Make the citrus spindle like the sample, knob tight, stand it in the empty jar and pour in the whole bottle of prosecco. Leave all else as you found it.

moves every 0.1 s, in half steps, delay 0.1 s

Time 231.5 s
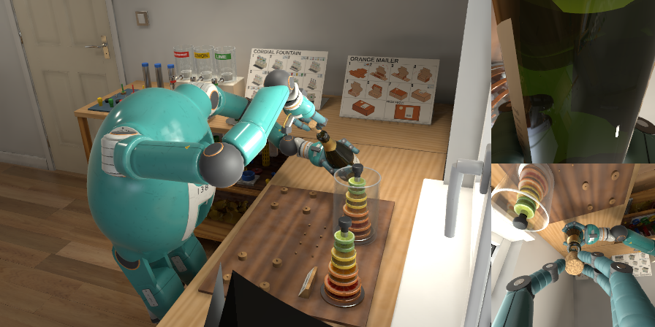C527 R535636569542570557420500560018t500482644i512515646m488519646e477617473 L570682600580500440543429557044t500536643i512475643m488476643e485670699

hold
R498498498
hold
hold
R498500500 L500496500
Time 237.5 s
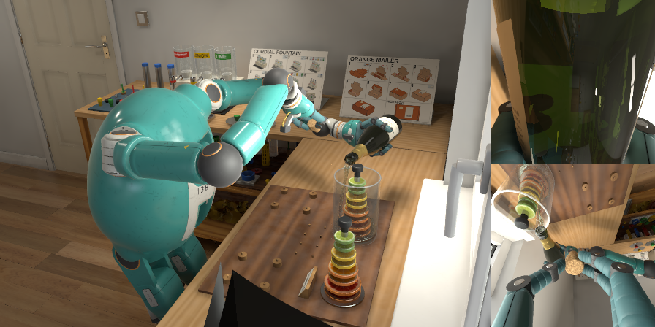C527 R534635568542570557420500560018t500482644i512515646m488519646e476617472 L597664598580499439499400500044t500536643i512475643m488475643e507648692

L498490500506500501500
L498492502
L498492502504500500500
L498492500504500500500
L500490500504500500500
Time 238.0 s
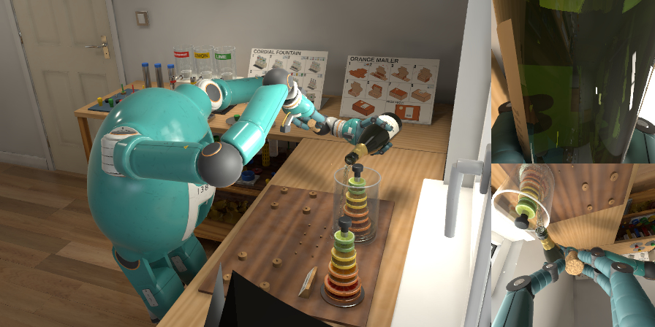C527 R534635568542570557420500560018t500482644i512515646m488519646e476617472 L597663598580500440498400497044t500536643i512475643m488475643e507647692

L500490500504500500500
L498492500504500500500
L498492500504500500500
L498492502504500500500
L498492502504500500500
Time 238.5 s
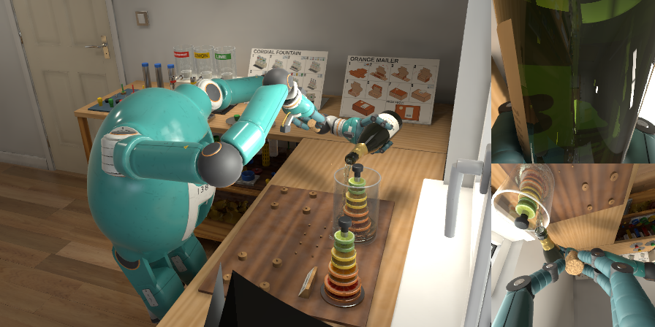C527 R534635568542570557420500560018t500482644i512515646m488519646e476617472 L597662598580500440496400496044t500536643i512475643m488475643e507646692

L498494500504500500500
L500496500
hold
hold
hold
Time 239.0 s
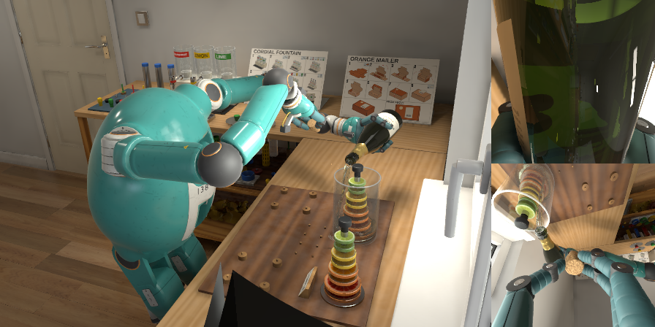C527 R534635568542570557420500560018t500482644i512515646m488519646e476617472 L597662598580500440495400494044t500536643i512475643m488475643e507645692

Rt500528486i500477490m500474488 L498492500
L498490502502500500500
L498490502
L498492502504500500500
L500492500
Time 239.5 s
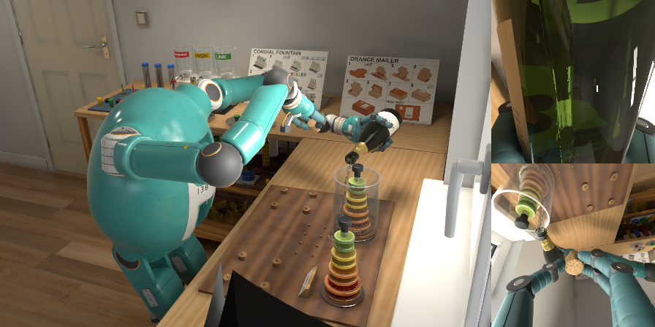C527 R534635568542570557420500560018t500482644i512515646m488519646e476617472 L597661598580499440495400494044t500536643i512475643m488475643e507645692

L500492500504500498500
L498492500
L498492500504500500500
L498492500504500500500
L498492500504500500500
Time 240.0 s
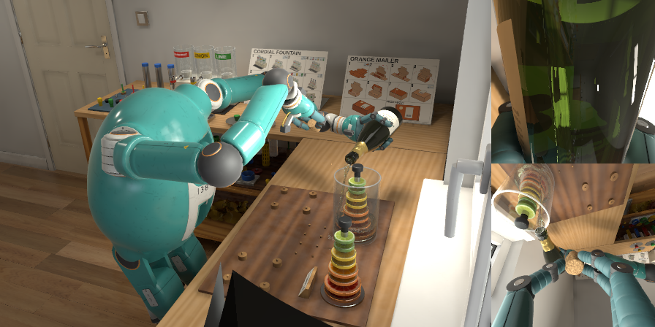C527 R534635568542570557420500560018t500482644i512515646m488519646e476617472 L597659598580499440493401492044t500536643i512475643m488475643e507644692

L500492502504500500500
L500492502504500500500
L498494500504500500500
L498492500504500500500
L498492500504500500500
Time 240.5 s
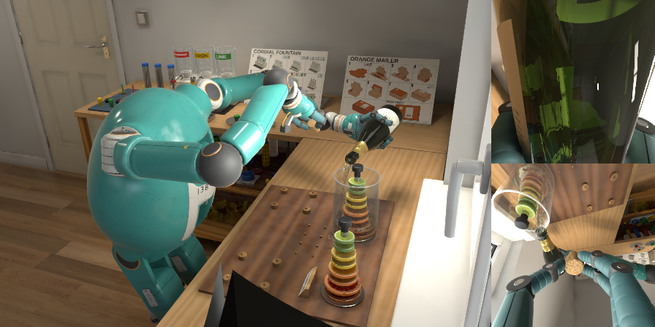C527 R534635568542570557420500560018t500482644i512515646m488519646e476617472 L597659598580499440492401490044t500536643i512475643m488476643e507642692

L498492500504500498500
L498494500
L500492500504500500500
L498492500
L498492500504500500500
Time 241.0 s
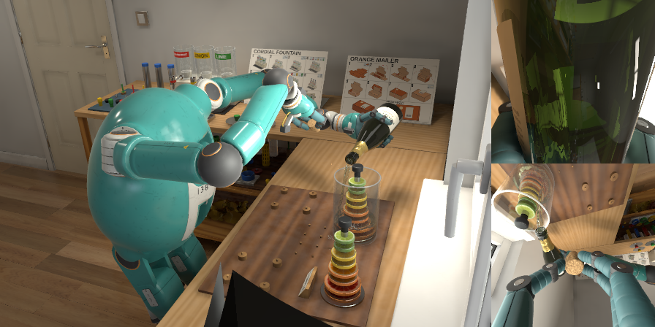C527 R534635568542570557420500560018t500482644i512515646m488519646e476617472 L597657598580499440490401488044t500536643i512475643m488476643e508641692

L498494500
L500492500504500500500
L498492500
L498492500504500498500
L498494502
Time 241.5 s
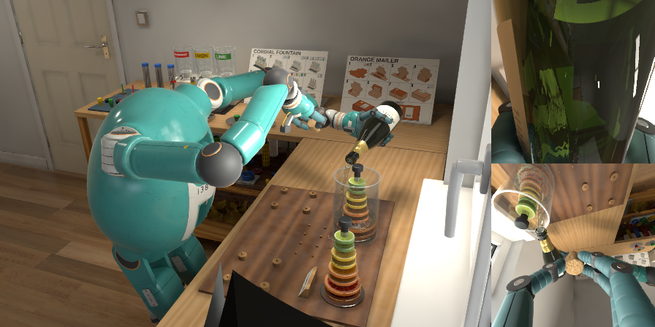C527 R534635568542570557420500560018t500482644i512515646m488519646e476617472 L597656598580500440489402486044t500536643i512475643m488476643e508640692

L500494502
L500492500502500500500
L498492500504500500500
L498494500504500500500
L498492500504500498500
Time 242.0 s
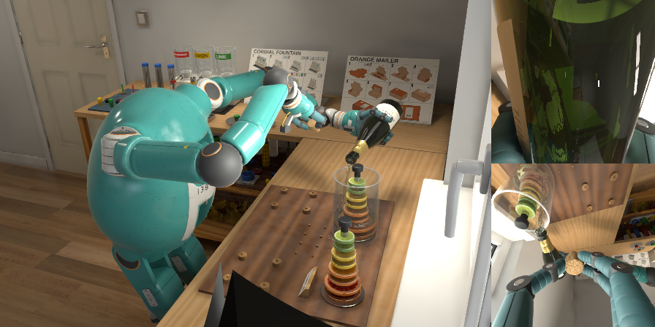C527 R534635568542570557420500560018t500482644i512515646m488519646e476617472 L597655598580499440487402484044t500536643i512475643m488476643e508639692

hold
L498492500504500500500
L498492500504500500500
L498490498504502498500
L498492498504502498500
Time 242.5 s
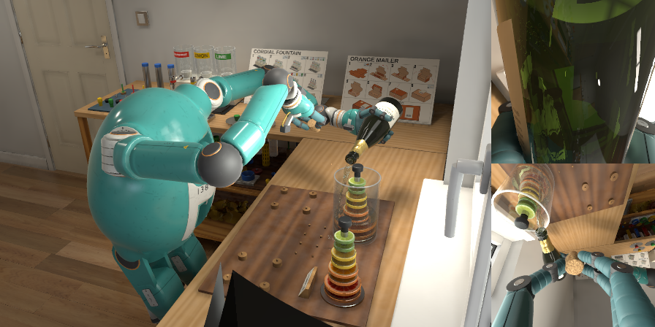C527 R534635568542570557420500560018t500482644i512515646m488519646e476617472 L597654597580499440486403482044t500536643i512475643m488476643e508638692

L498490500506500499500
L498488500506500499500
L498488500504500498500
L498490498504500498500
L496490498504500498500
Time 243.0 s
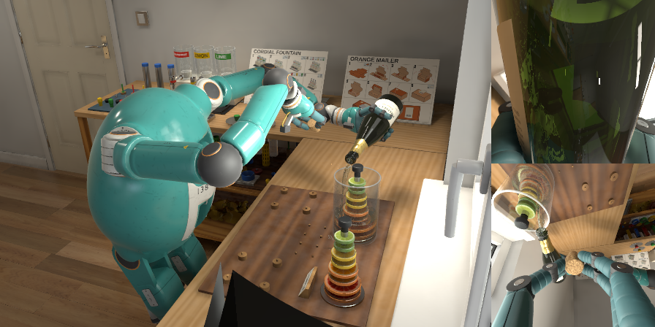C527 R534635568542570557420500560018t500482644i512515646m488519646e476617472 L597652597580499439483404479044t500536643i512475643m488476643e508636692

L496490500504500498500
L498490500506500499500
L498490498506500499500
L498490498504500498500
L498492498504500498500
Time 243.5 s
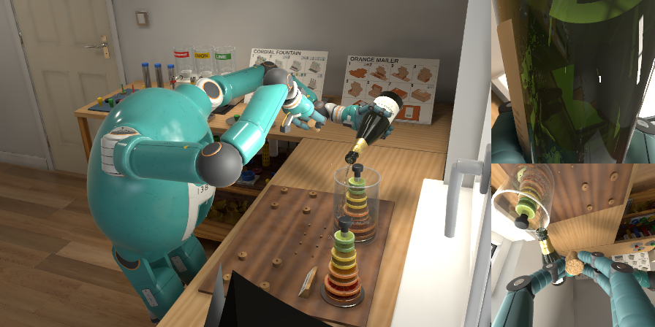C527 R534635568542570557420500560018t500482644i512515646m488519646e476617472 L596650597580499440480405475044t500536643i512475643m488476643e508634692

L498490500506500499500
L496490500506500499500
L496490498504500498500
L498492498
hold
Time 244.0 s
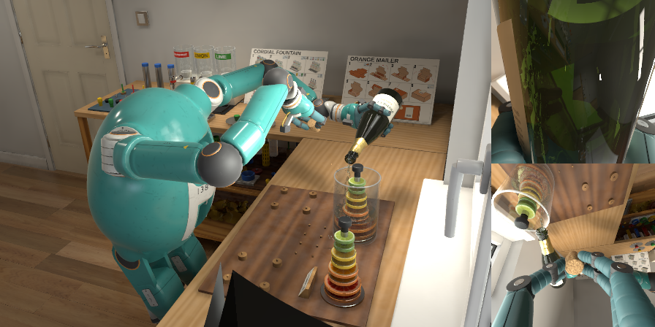C527 R534635568542570557420500560018t500482644i512515646m488519646e476617472 L596648596580499440478407472044t500536643i512475643m488476643e508633692

L500498502
hold
hold
L498496500504500498500
hold
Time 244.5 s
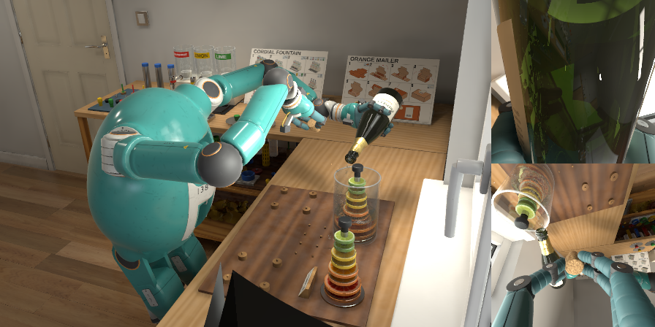C527 R534635568542570557420500560018t500482644i512515646m488519646e476617472 L596648596580499440478407472044t500536643i512475643m488476643e508632692

L500494498504500498500
L500492498504500498500
L498492500504500498500
L496492500504500498500
L496492498504500498500
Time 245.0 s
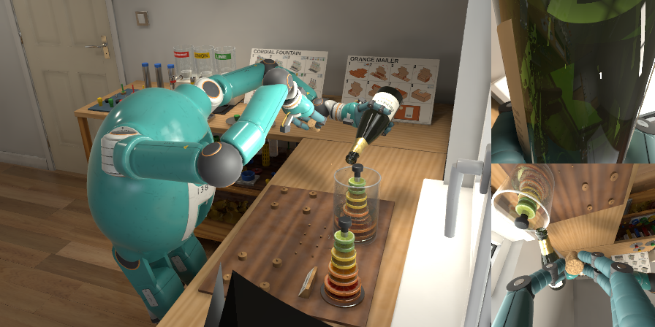C527 R534635568542570557420500560018t500482644i512515646m488519646e476617472 L596647596580499440476408470044t500536643i512475643m488476643e508632692

L498492498
L500494500504500500500
hold
hold
L498498500
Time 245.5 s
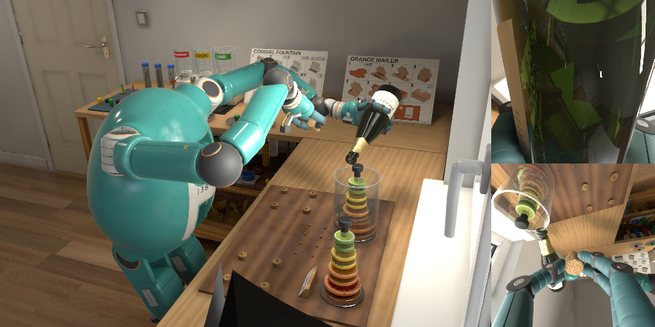C527 R534635568542570557420500560018t500482644i512515646m488519646e476617472 L595646595580499440474409467044t500536643i512475643m488476643e508631692

hold
hold
hold
hold
hold
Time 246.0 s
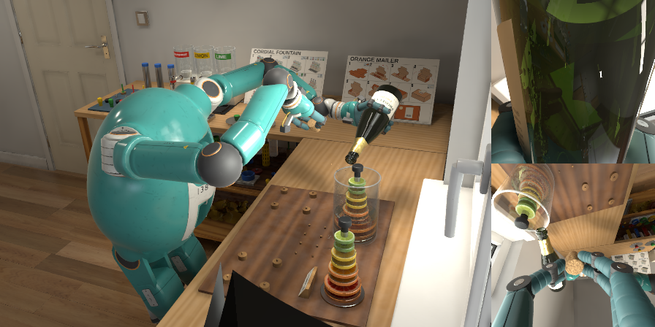C527 R534635568542570557420500560018t500482644i512515646m488519646e476617472 L595646595580499440474409467044t500536643i512475643m488476643e508631692

hold
hold
hold
hold
hold
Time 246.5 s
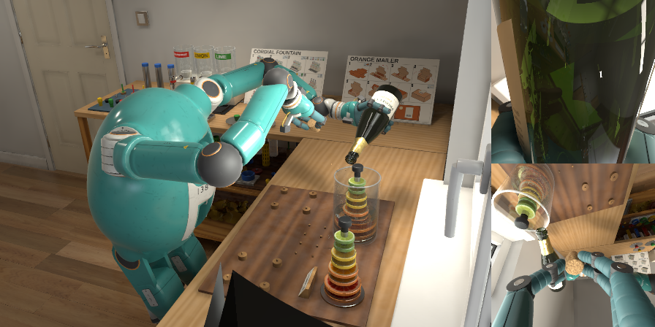C527 R534635568542570557420500560018t500482644i512515646m488519646e476617472 L595646595580499440474409468044t500536643i512475643m488476643e508631692

hold
hold
hold
hold
hold
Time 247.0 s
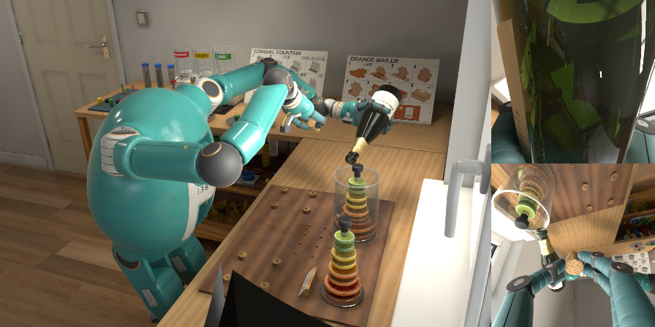C527 R534635568542570557420500560018t500482644i512515646m488519646e476617472 L595646595580499440474409468044t500536643i512475643m488476643e508631692

L500500502500500502500
L500504502498500504500
L502512504491500507500
L503522506487500511500
L505534510483500515500
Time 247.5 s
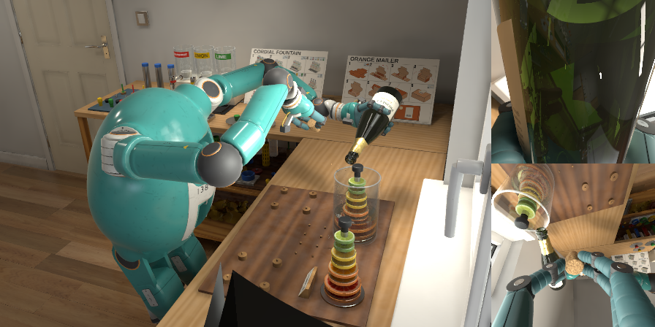C527 R534635568542570557420500560018t500482644i512515646m488519646e476617472 L596648596580499440477407471044t500536643i512475643m488476643e508632692

L507542511478500518500
L505550508474500522500e498550496
L502552504472500522500e496554496
L500552500472500522500e497552494
L498546498472500522500e495548494
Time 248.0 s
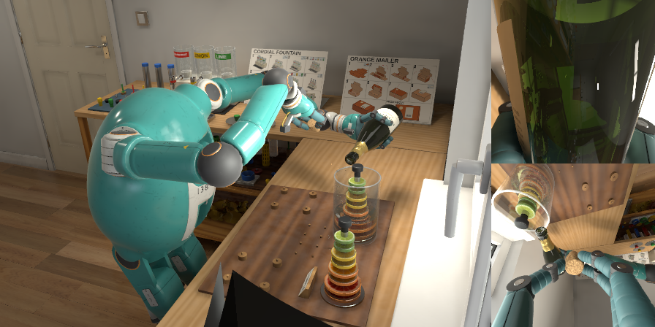C527 R534635568542570557420500560018t500482644i512515646m488519646e476617472 L597660598580499440493400493044t500536643i512475643m488476643e507644692

L494540499474500522500e492542495
L488534501474498522500e488536499
L482532500472500522500e486534501
L476526502472500522500e482530504
L468528503474500522500e477528506
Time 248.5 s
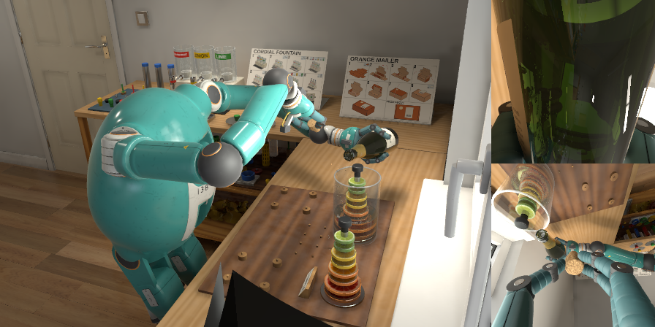C527 R534635568542570557420500560018t500482644i512515646m488519646e476617472 L595671598580499440513403520044t500536643i512475643m488476643e504657692

L462524503474500522500e473526510
L454522502472500522500e469522511
L446522501472500522500e467520515
L436514499474500522500e464514517
L430512498476500520500e462512519
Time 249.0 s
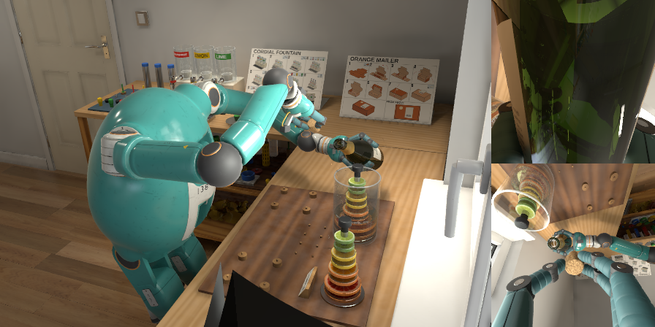C527 R534635568542570557420500560018t500482644i512515646m488519646e476617472 L584678599580499440532416544044t500536643i512475643m488476643e495666695

L436498495481500514500e471502516
L446498493487500513500e481498512
L464494495493500507500e489494509
L482496496e497492506
L494492497e504490502
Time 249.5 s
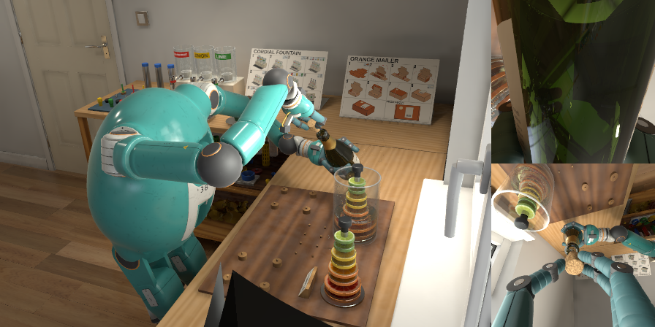C527 R534635568542570557420499560018t500482644i512515646m488519646e476617472 L569680598580500440543430557044t500536643i512475643m488476643e487668699

Le504492500
Le504494500
Le504494500
Le504494502
Le504492502
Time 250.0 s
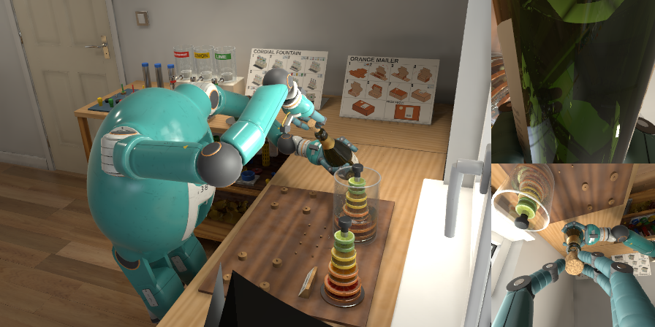C527 R534635568542570557420500560018t500482644i512515646m488519646e476617472 L568679598580500440543429557044t500536643i512475643m488476643e487668699

Lt500457483i500525493m500524494e504492500
Le504492500
Le504492500
Le504494500
Le504492500
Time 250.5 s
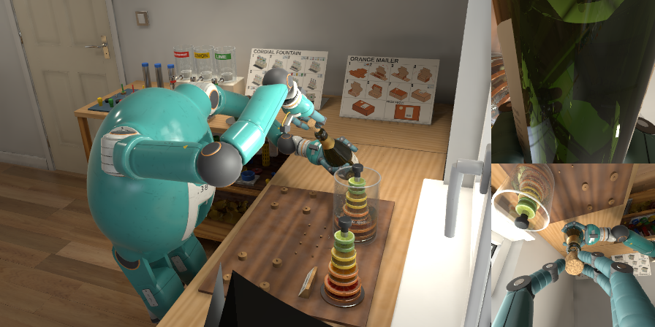C527 R534635568542570557420500560018t500482644i512515646m488519646e476617472 L568679598580500440542429557044t500536643i512475643m488475643e487668699

Le504492502
Le504492502
Le504494502
Le504492502
Le504492500
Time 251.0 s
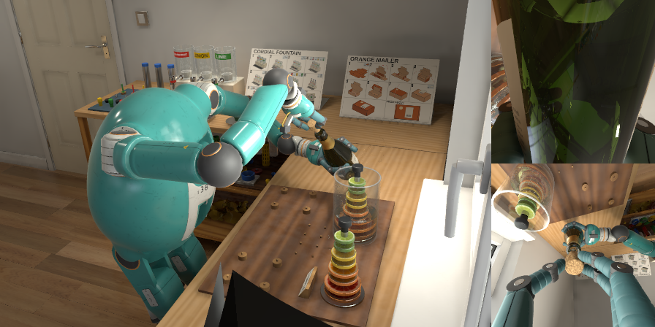C527 R534635568542570557420500560018t500482644i512515646m488519646e476617472 L568679598580500440542429557044t500536643i512475643m488475643e487668699

R500500502 Le504492500
R502504504 Le504494500
R503510506 Le504494500
R507516513 Le504492502
R509518515 Le504492502
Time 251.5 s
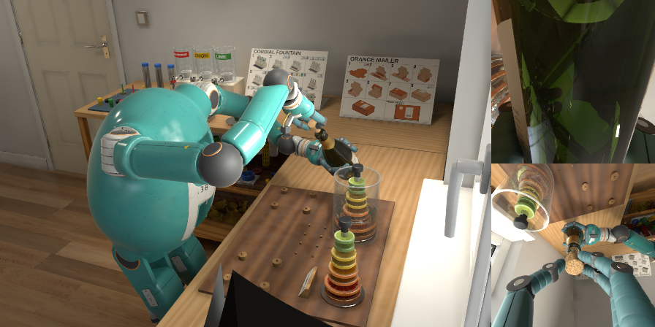C527 R535636569542570557420500560018t500482644i512515646m488519646e477618473 L568679598580500440542429557044t500536643i512475643m488475643e487668699

R511518515 Le504494500
R511516515 Le504492500
R511520517 Le504492500
R513522517 Le504492500
R514524519 Le504494502
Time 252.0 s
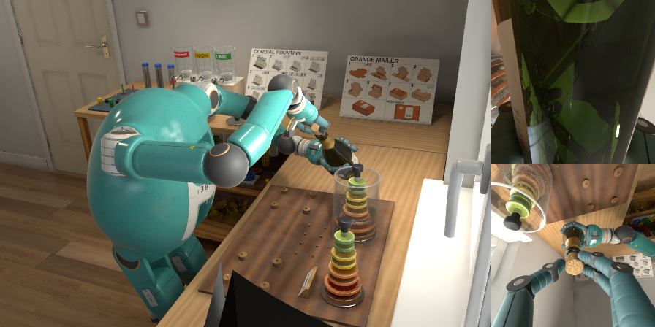C527 R538641573542570557420500560018t500482644i512515646m488519646e479620476 L568679598580500440542429557044t500536643i512475643m488475643e487668699

R514524519 Le504494502
R514528521t500532482i500474487m500471485 Lt500458483i500526492m500525492e508490501
R510524521t500536478i500470484m500469485 Le510486501
R509526517500500500500t500539474i500468482m500467483 Le512484501
R509526515i500468483m500467484 Le516482499
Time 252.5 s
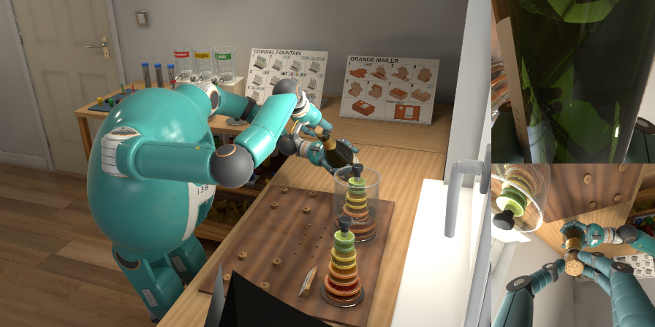C527 R541644577542570558420500560018t500482644i512515645m488519645e482622479 L570681600580500440543430558044t500536643i512475642m488476642e486669699

Le518480500
R507522511t500538475 Le520478500
Le520478502
Le520476502
Le520476502
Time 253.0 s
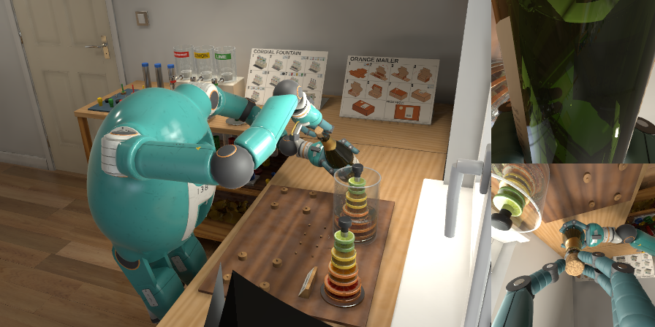C527 R541645577542570558420499559018t500482643i512515645m488519645e482622480 L570682600580500440543431558044t500536643i512475642m488476642e485670699

Le520476502
Le520476502
Le520476502
R505516508 Le520476502
R498508500 Le520476502
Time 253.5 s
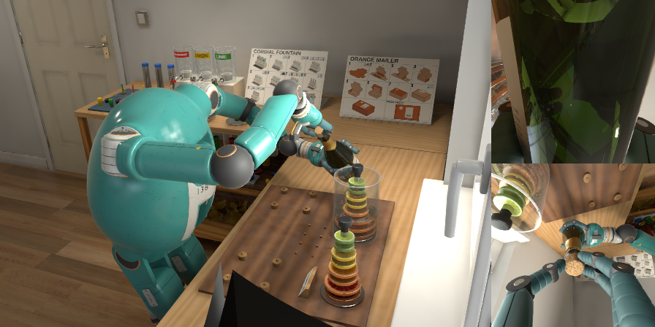C527 R541645577542570558419499559018t500482643i512515645m488519645e482622480 L570682600580500440543431558044t500536643i512475642m488476642e485670699

R493498491 Le520476502
R489490487 Le520476502
R491488489t500525487i500479491m500478492 Le516480501
R497492494t500505498i500496499m500496499 Le512482501
R498496498t500499500i500501500m500501500 Le508486503
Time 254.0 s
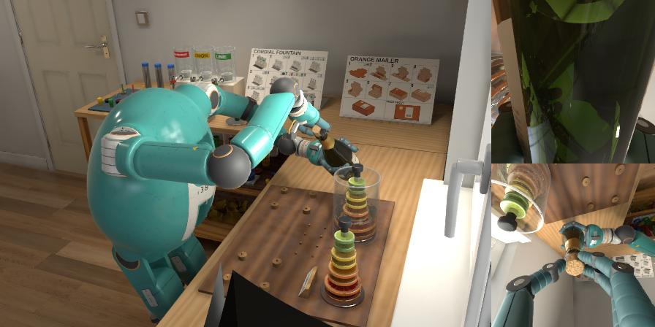C527 R539643575542570558420499559018t500482643i512515645m488520646e480621477 L569679598580499440543430557044t500536643i512475642m488476642e487669699

Rt500498500i500502500m500502500 Le506490503
Rt500498500i500503500m500503500 Le504492502
Rt500494500i500509500m500506500 Le504492500
Rt500491501i500513500m500508500 Le504492500
Rt500491501m500506500 Le506492501
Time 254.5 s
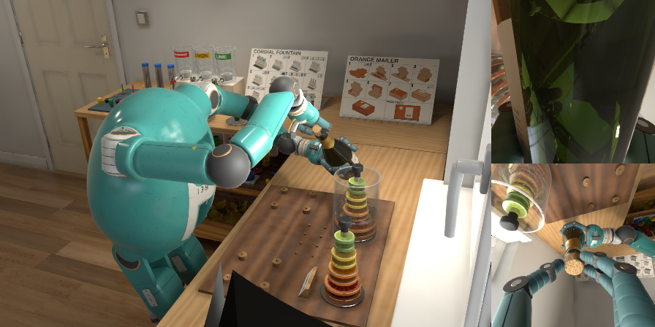C527 R539642574542570557420500560027t500478644i512519646m488523646e480620477 L568679598580500440542430557044t500536643i512475642m488476642e487668699

Rt500496501i500506500m500503500 Le506492501
Ri500502501 Le504492500
Rt500500501i500500501 Le504492500
Le504494500
Le504494500
